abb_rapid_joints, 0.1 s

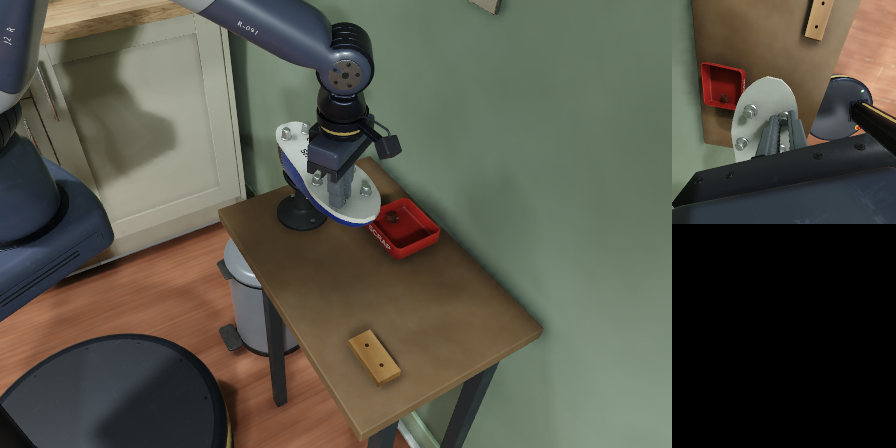R joints 52 42 78 0 59 -150, 368 -395 190, 1 0 -100, -99 -13 -1, 14. Torso joints 544. Camera -147 -753 752, 58 41 -71, 60 -80 3
MoveAbsJ [52.1,42.4,77.9,0.3,59.1,-149.6], vmax, fine, tool0;
g_MoveTo 14.0;
Set_torso [544.5];

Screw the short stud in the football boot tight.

MoveAbsJ [51.9,42.4,77.7,0.2,59.3,-140.3], vmax, fine, tool0;
g_MoveTo 0.0;
